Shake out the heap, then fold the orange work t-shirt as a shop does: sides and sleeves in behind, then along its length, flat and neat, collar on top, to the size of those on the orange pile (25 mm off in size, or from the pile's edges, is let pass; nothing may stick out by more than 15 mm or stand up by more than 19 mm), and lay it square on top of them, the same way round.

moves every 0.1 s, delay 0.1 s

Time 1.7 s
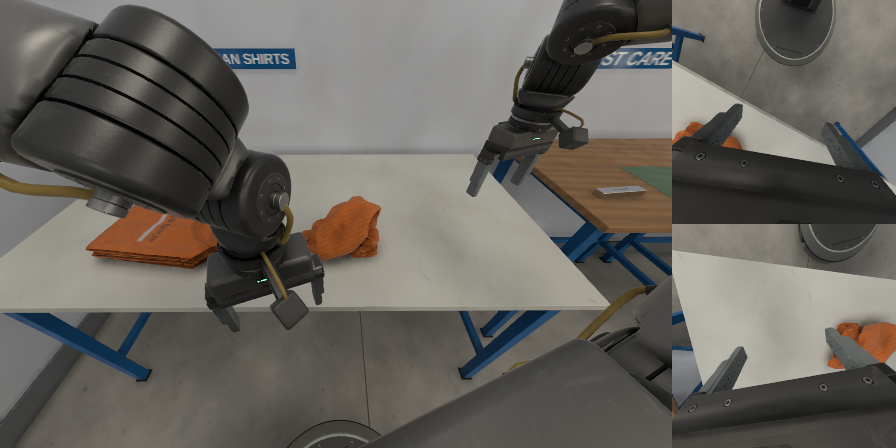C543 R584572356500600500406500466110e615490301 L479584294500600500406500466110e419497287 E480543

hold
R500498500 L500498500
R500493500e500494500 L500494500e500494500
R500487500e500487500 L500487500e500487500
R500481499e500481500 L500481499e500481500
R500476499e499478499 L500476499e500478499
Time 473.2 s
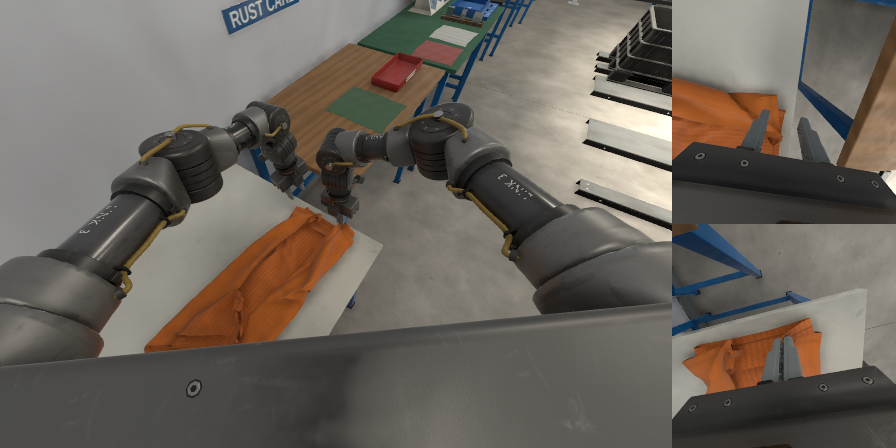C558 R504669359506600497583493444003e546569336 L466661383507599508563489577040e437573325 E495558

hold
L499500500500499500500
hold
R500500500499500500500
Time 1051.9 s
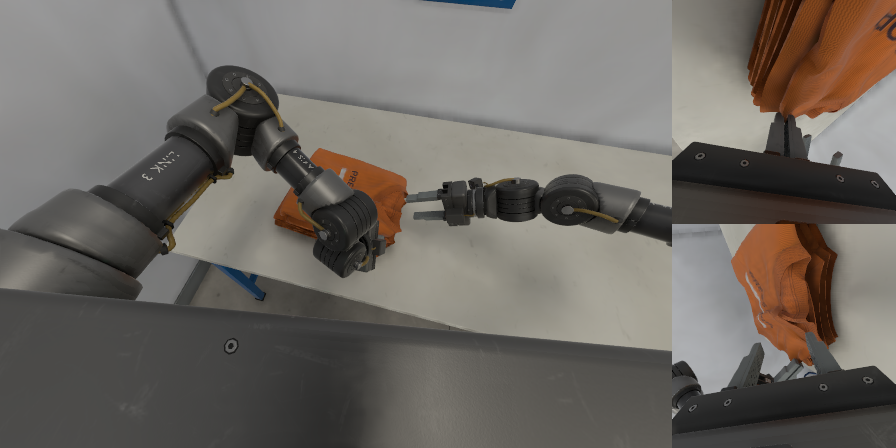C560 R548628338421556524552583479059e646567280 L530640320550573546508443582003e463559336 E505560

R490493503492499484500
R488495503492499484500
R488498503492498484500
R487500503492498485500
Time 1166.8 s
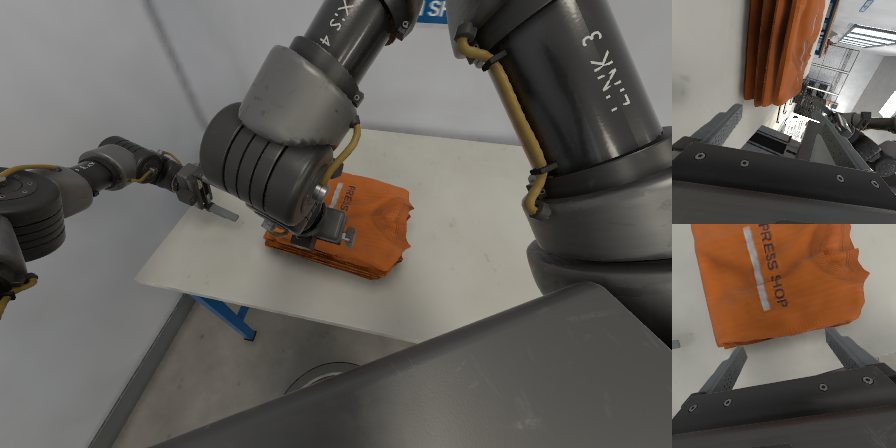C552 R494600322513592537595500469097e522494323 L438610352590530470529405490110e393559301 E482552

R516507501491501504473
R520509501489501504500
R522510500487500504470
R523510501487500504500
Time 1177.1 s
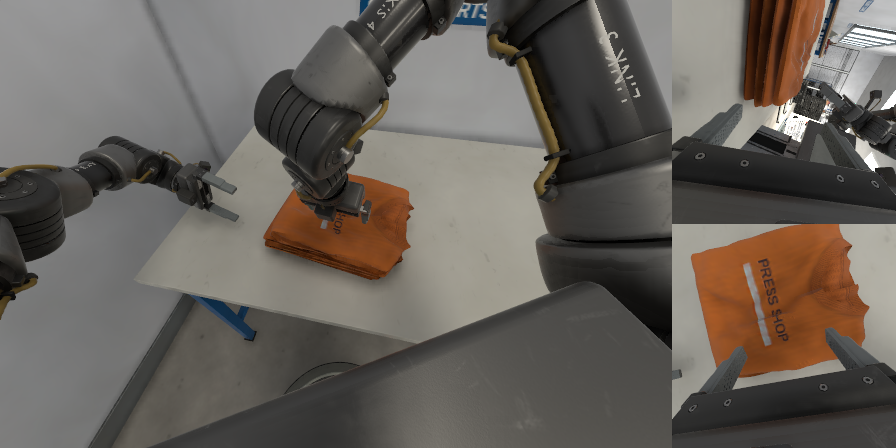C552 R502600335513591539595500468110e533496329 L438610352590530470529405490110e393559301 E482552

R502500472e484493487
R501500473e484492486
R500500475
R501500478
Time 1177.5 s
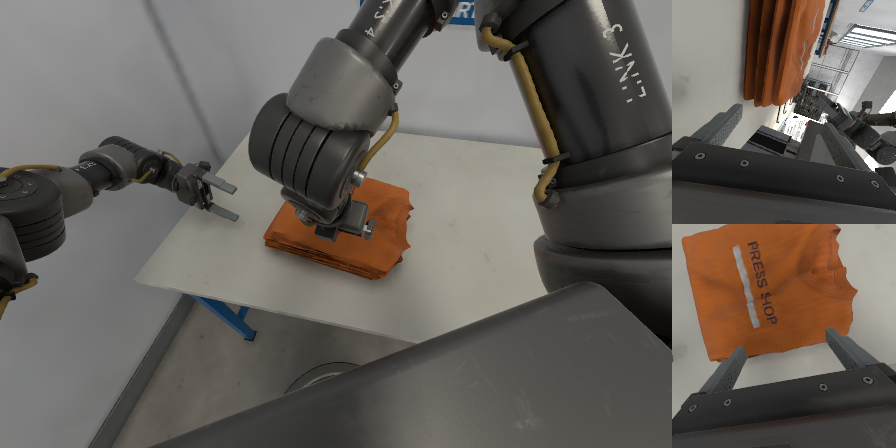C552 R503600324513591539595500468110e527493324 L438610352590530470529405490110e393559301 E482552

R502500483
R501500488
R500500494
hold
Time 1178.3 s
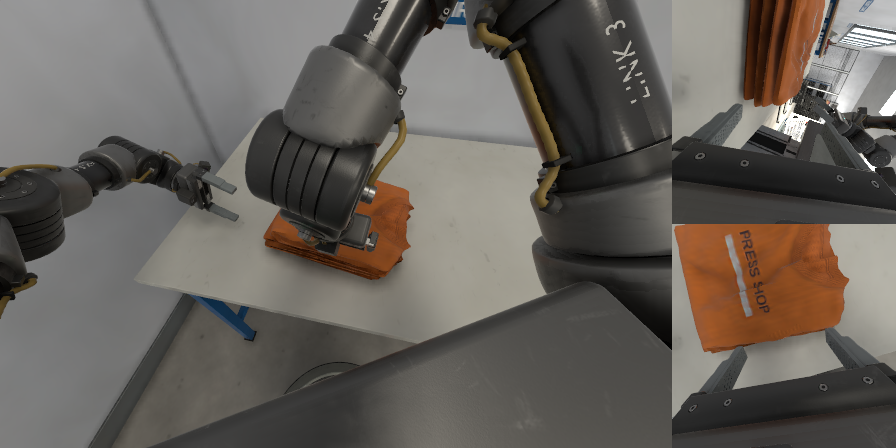C552 R504599321513592538595500468110e526492323 L438610352590530470529405490110e393559301 E482552

R509493527498500501500 L499495498
R513492532498500501500 L498493498
R516491535497500501500 L498493498
R518491534497500501500 L498492497
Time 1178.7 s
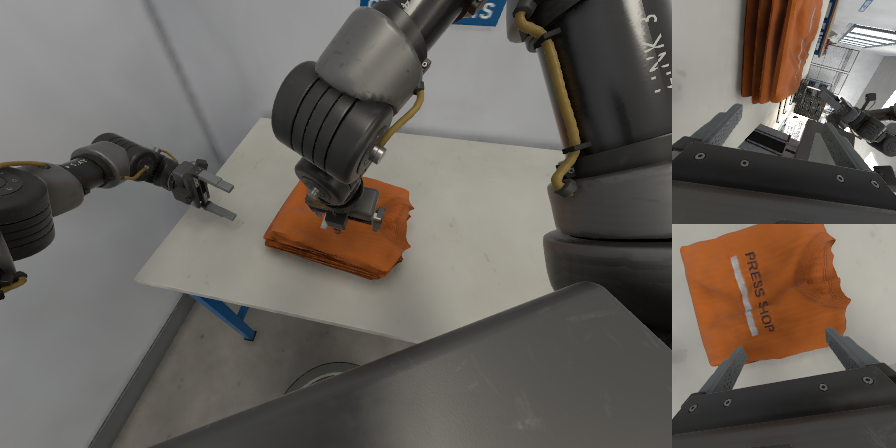C552 R508596333512593535595500468110e542493330 L437607351590530470529405490110e391557300 E482552

R519492533497500501500e542501508 L497492497
R520493531498500501500e538501505 L497492497
R520492529498500501500e537503504 L497492497
R521493527498500501500 L497492497
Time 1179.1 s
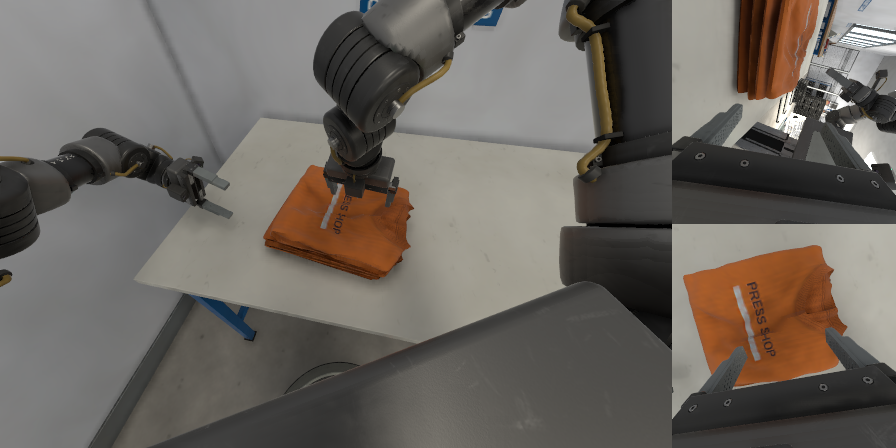C552 R516593346511594531595500468110e559494333 L436604350590530470529405490110e388554299 E482552

R522495526498500501500 L498492497
R524496524 L498492497
R527496523 L497491497
R530495521 L497492497
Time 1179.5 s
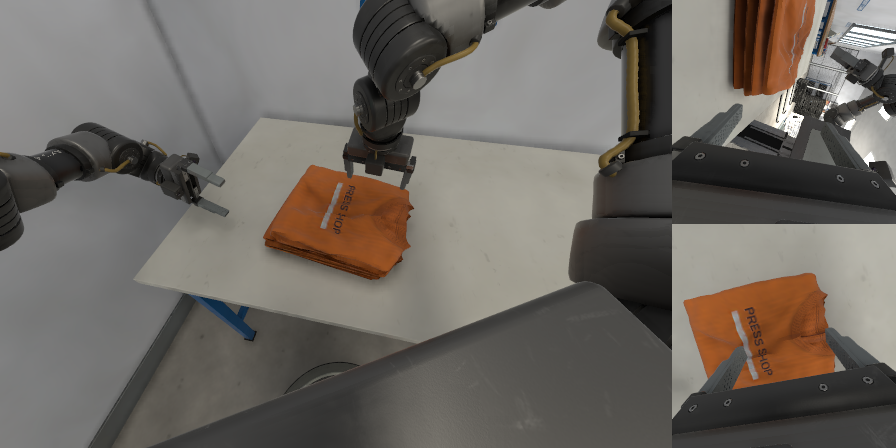C552 R526591356510595529595500468110e573496334 L435601349590530470529405490110e386551297 E482552

R534496520 L497492497
R537497518e535504494 L497491497
R539497516e536504491 L497491497
R539497513 L497491497
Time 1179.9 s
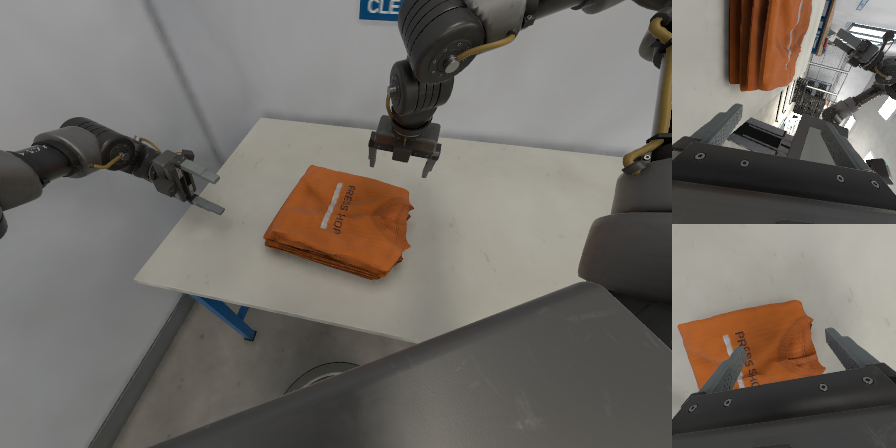C552 R541590364510595529595500468110e588499331 L433597348590530470529405490110e384549296 E482552

R540498511 L497492496
R539498508 L497491497
R538499505 L497492497
R537500502 L498492497
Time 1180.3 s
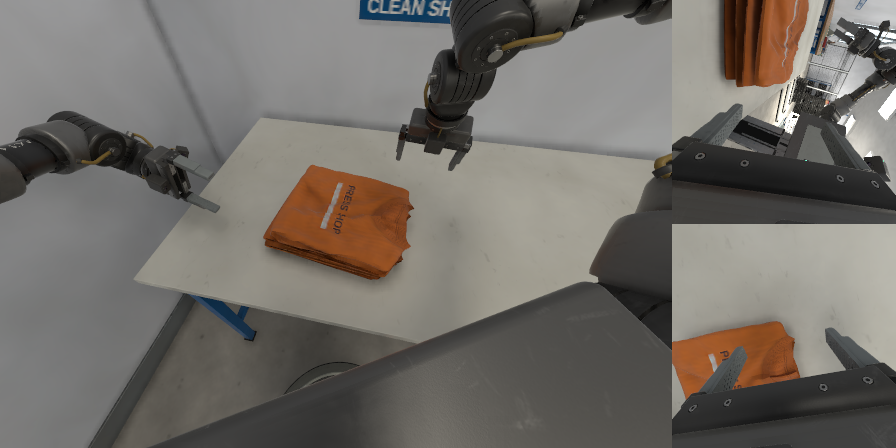C552 R557589368510595529595500468110e603503327 L432594346590530470529405490110e382546294 E482552

R537500502e531509485 L497493497
R537499501e530508483 L497493497
R538499500 L497492497
R539500498 L498492497
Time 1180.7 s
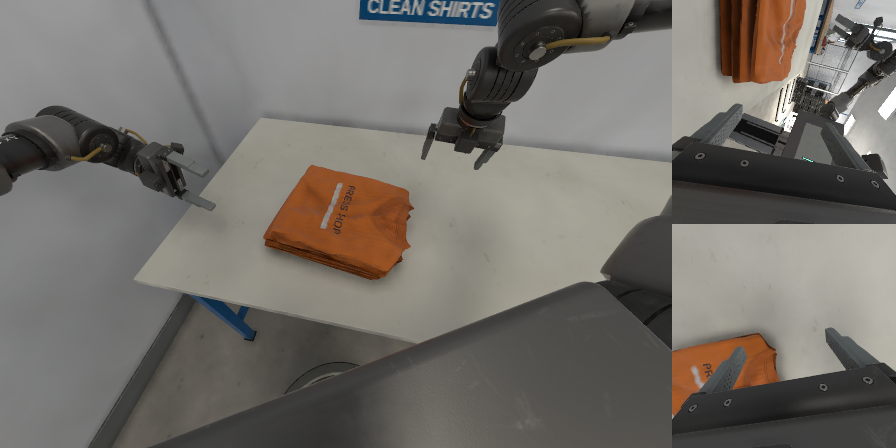C552 R572589368510595529595500468110e617507320 L431591345590530470529405491110e380544293 E482552

R539500497 L498493498
R537500496 L498494498
R532499496 L498494498
R524500496 L498496498
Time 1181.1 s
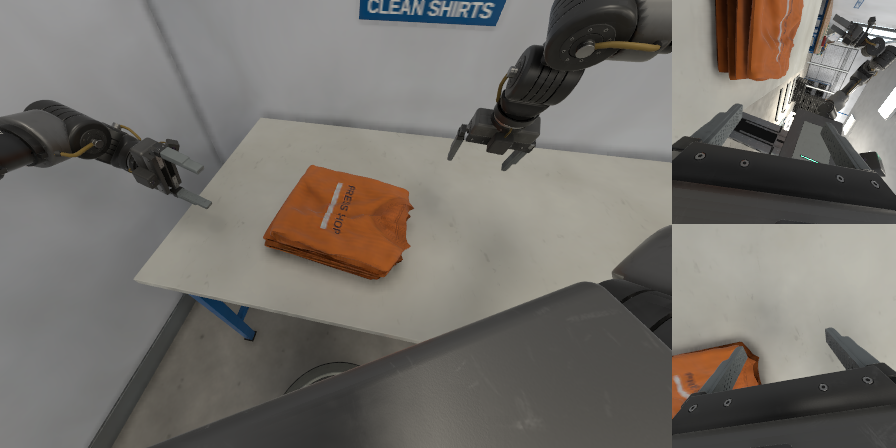C552 R587589367509595530595500468110e629515312 L430588344590530470529405490110e379542292 E482552

R516500497 L498497499
R509500498
hold
R500500500
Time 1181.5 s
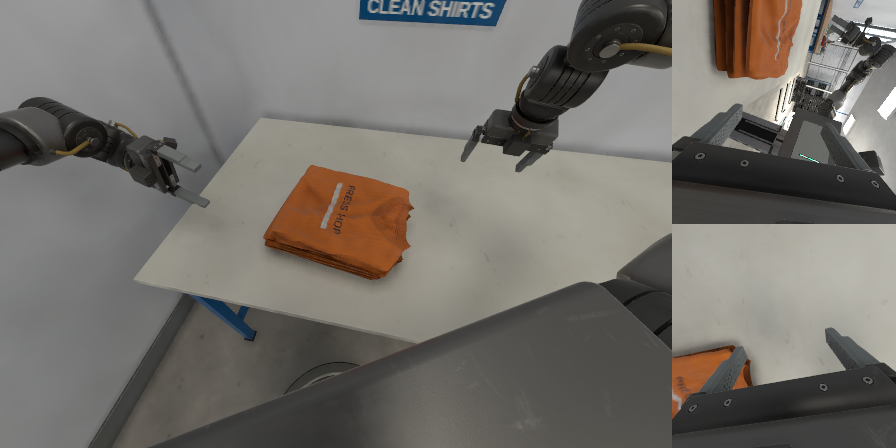C552 R592589366510595530595500468110e632518310 L430588344590530470529405490110e379542292 E482552

hold
hold
hold
hold
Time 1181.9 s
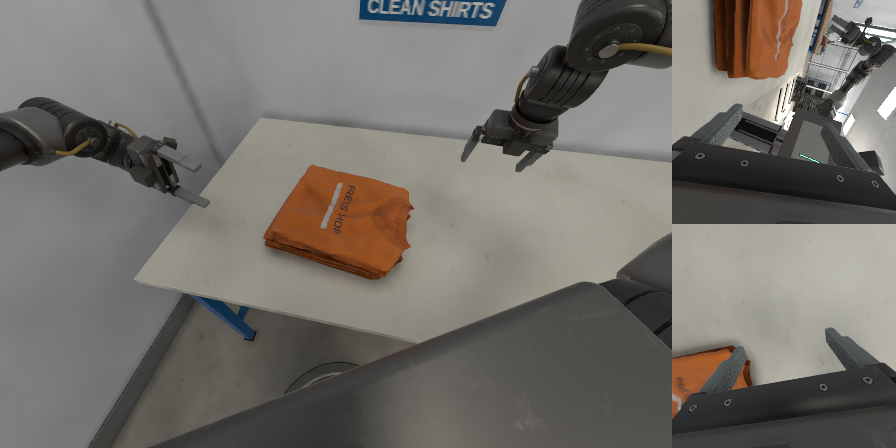C552 R592589366510595530595500468110e632517310 L430588344590530470529405490110e379542292 E482552

hold
hold
hold
hold
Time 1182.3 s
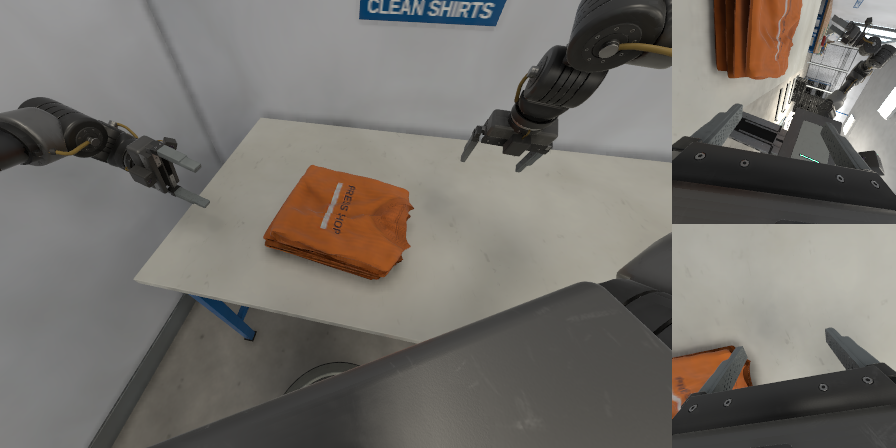C552 R592589366510595530595500468110e632517310 L430588344590530470529405490110e379542292 E482552

hold
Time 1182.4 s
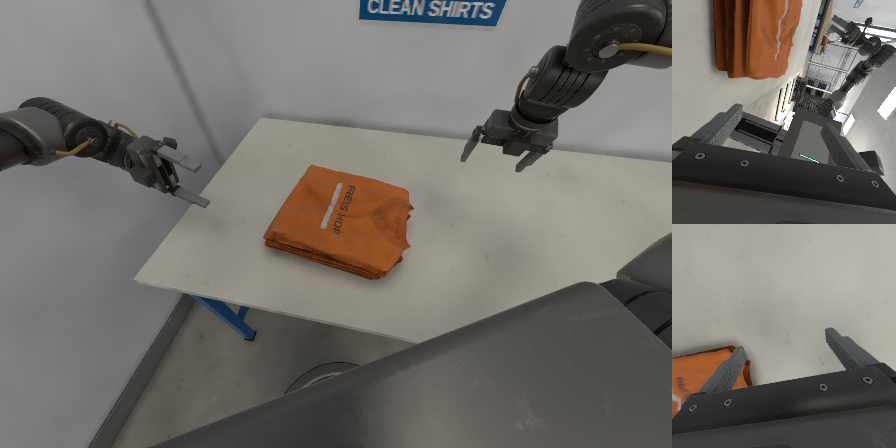C552 R592589366510595530595500468110e632517310 L430588344590530470529405490110e379542292 E482552

hold
hold
hold
hold
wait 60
done
